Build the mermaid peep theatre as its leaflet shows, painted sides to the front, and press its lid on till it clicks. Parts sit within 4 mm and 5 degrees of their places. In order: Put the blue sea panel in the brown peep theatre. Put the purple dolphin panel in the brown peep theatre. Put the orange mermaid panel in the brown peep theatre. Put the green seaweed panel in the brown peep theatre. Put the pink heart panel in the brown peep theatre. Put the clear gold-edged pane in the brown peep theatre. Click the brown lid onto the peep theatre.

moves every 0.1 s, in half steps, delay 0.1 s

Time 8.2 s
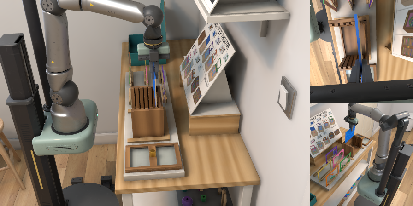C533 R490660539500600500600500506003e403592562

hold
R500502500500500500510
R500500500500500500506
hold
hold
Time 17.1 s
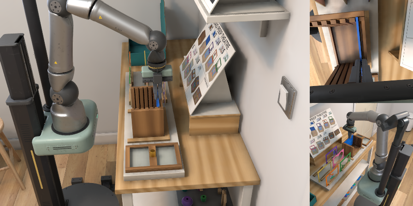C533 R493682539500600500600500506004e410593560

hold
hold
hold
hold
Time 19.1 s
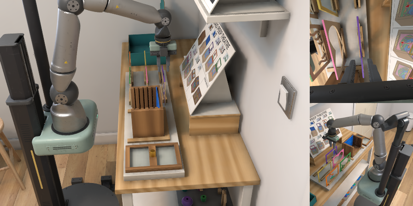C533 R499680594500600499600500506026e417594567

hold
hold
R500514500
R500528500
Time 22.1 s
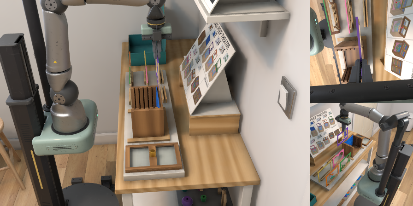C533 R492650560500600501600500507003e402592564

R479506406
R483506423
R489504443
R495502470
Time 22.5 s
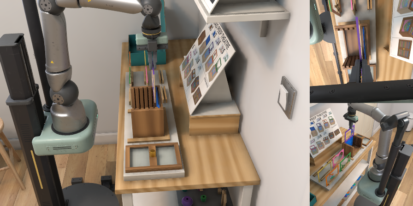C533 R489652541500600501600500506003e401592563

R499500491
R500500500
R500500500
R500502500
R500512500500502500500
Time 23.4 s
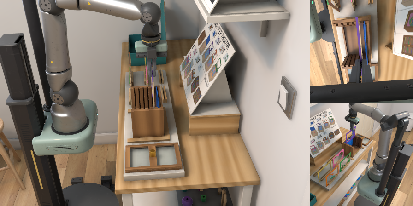C533 R488658539500600501600500506003e401592563

R501586502
R501590502
R500586500
R500566500
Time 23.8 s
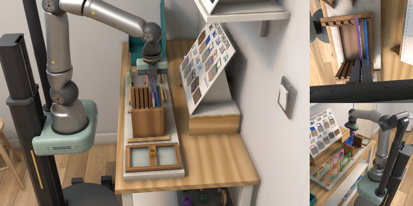C533 R488677539500600501600500506003e404592562

R500542500
R500520500
R500506500500500500510
R500500500500500500507
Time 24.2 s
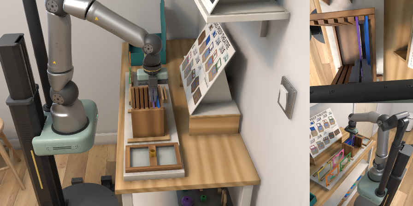C533 R488685539500600501600500506003e407592561

hold
R500500500
hold
hold
R500496500
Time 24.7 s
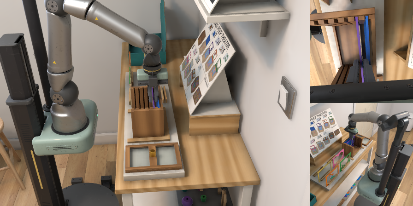C533 R488685539500600501600500506010e407592561

R500474500
R498452504
R494450523
R488460547
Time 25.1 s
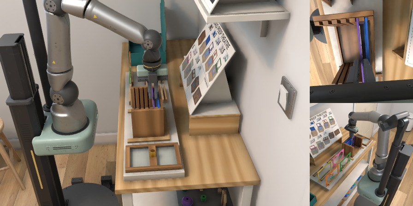C533 R488679539500600501600500506010e405592561

R481480573
R475500589500500500516
R473508597
R473506597
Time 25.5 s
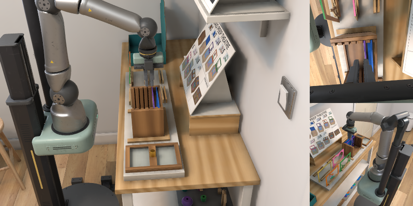C533 R484674554500600500600500506011e397592565

R473506597
R473508597500500500500
R473508597e483502514
R473506597
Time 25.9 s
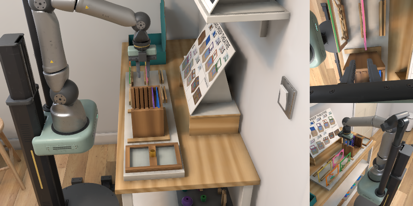C533 R477676576500600500600500506026e391592567

R473506597
R473506597
R474508599
R474508599
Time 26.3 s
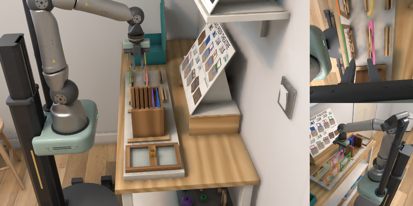C533 R471677597500600500600500506026e389592568

R473506597
R473506597
R473506597
R473508594
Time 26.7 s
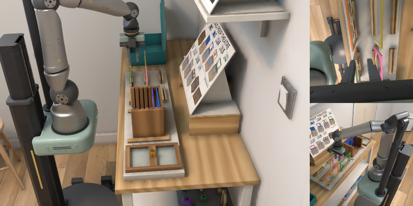C533 R465679619500600500600500505026e395592569

R478506579
R485504558
R491502530
hold
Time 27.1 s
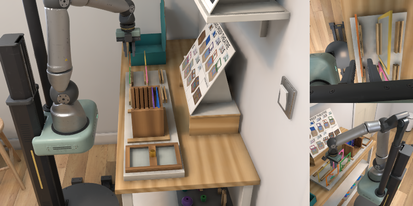C533 R460680636500600500600500505026e404592572

hold
R502500499
hold
hold
R500514500500498500500
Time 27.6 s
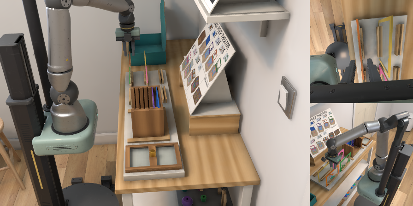C533 R459680637500600500600500506026e404592572

R500530500
R500534500
R500528500
R499518498
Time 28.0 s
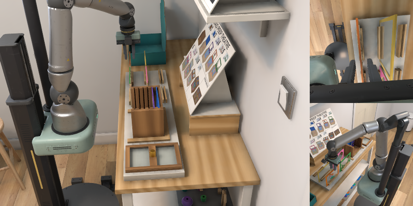C533 R459685637500600500600500506026e406593572

hold
hold
R503500501500500500474
hold
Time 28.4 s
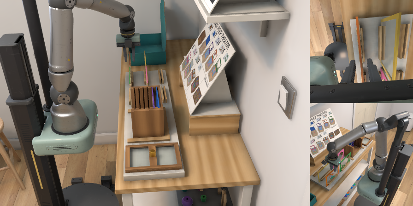C533 R459688637500600500600500506026e407593572

R500500500
hold
hold
hold
R500470500
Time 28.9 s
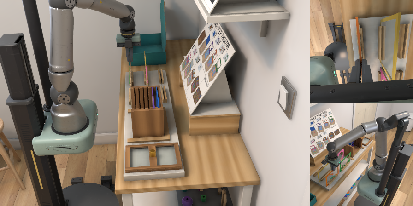C533 R459688637500600500600500506003e408593572

R500438500
R500414500
R502400499
R501392497
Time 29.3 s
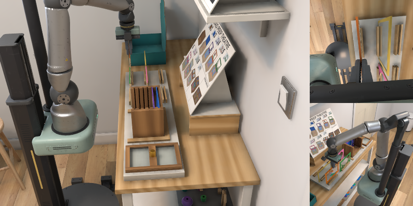C533 R459676637500600500600500506003e402592571

R502394489
R509412463
R516432434
R521464412
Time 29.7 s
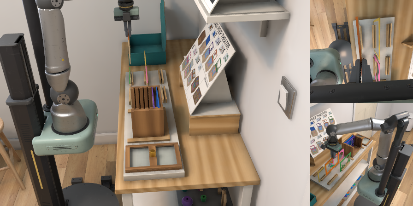C533 R460653633500600500600500507003e396592570

R524490398
R525502393
R526504394
R526504394
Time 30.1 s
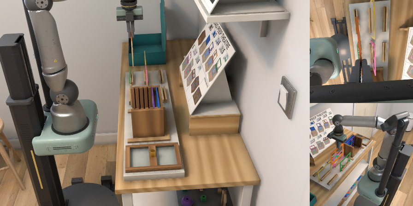C533 R466649612500600501600500507003e386592568

R525504393e486502504
R525504393
R524504395
R526504394
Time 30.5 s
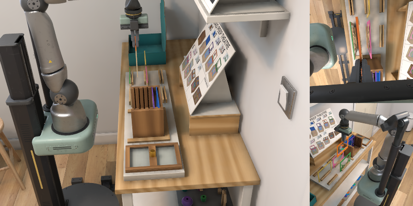C533 R471650588500600501600500506003e383593568

R526504394
R526504394
R526504394
R524504395
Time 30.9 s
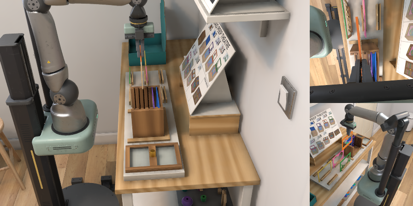C533 R477650565500600500600500507003e387592567

R524504398
R519504413
R515504435
R509502466
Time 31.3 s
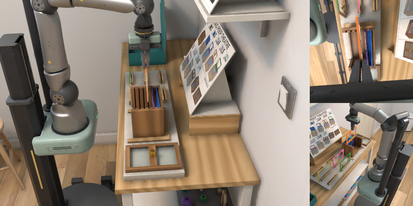C533 R483651543500600501600500507003e395592564

R503500491500502500500
hold
hold
R500512500
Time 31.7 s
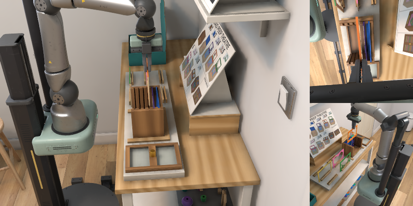C533 R484652538500600500600500506003e397592563

R498526501
R498538501
R501546502
R500566500
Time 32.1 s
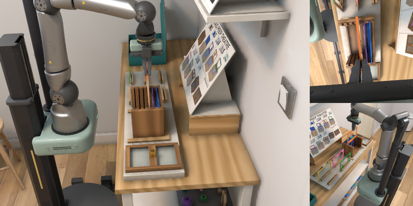C533 R484657539500600500600500506003e397592563

R500584500
R500590500
R500584500
R500564500
